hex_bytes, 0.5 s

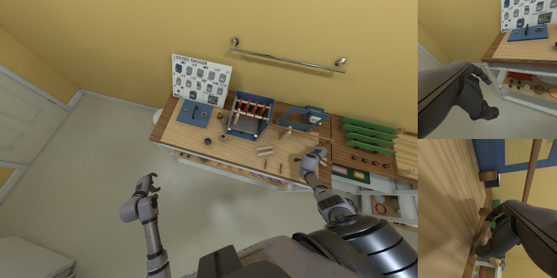R 708 880 219, 69 70 -21, 39 -11 91, 35, tips 15 11 125, 23 77 125, 5 43 69, -12 41 61, -27 39 55. L -291 809 56, 25 96 11, 45 -1 -89, 36, tips 15 -11 124, 24 -81 126, 5 -43 74, -11 -40 66, -27 -38 59. Base. Camera 935, 0 93 36, 100 0 0

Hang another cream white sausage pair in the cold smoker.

5318576CC801B8F869CAC8008008008008008008008008008008008008008008008008008008008008009FE800800800800800800800800800800800800800800800800800800
